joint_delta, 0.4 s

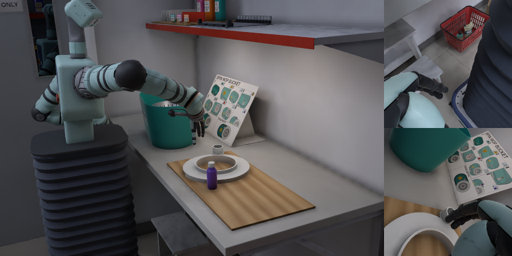R joints 70 98 -87 119 122 -34 -25, 395 -312 1006, 1 1 -100, 60 80 1, 74, tips 13 -4 104, 20 83 105, 6 83 105. L joints -42 23 -2 125 72 -88 24, 87 243 770, -54 -35 -77, -84 22 49, 81, tips 13 10 103, 18 -89 104, 3 -90 105. Torso joints 318. Base. Camera -94 -1700 1501, 30 91 -29, 94 -33 -5

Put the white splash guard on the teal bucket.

R370508520378694520221499t500500500i500500500m500500500 B500500500
